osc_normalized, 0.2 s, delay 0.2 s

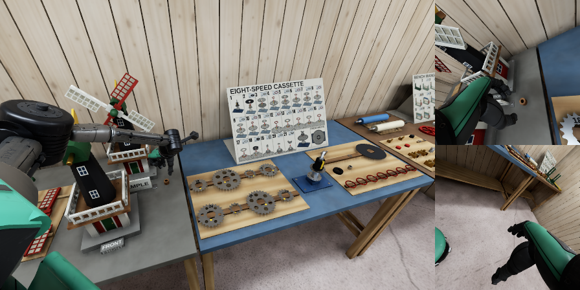R 115 -449 792, 1 1 -100, 100 0 1, 96, tips 15 -12 123, 21 106 124, 4 106 125, -13 107 122, -28 104 102. L 501 517 929, -3 5 -100, -30 -95 -3, 43, tips 14 -18 124, 24 -76 125, 6 -76 125, -10 -41 66, -22 -39 59. Base. Head 29 34. Camera 84 42 1464, 72 40 -58, 48 -88 -1

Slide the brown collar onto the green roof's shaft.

[0.000, 0.000, 0.000, 0.000, 0.000, 0.000, -1.00, 0.000, 0.000, 0.000, 0.000, 0.000, 0.000, 0.000, 0.000, 0.000, 0.000, 0.000, 0.000, 0.000, 0.000, 0.000, 0.006, 0.024, -0.149, -0.007, 0.004, 0.010, 0.10, 0.000, 0.000, 0.000, 0.000, 0.000, 0.000, 0.000, 0.000, 0.000, 0.000, 0.000, 0.000, 0.000, 0.000, 0.000, 0.000, 0.000, 0.000, 0.000, 0.000]
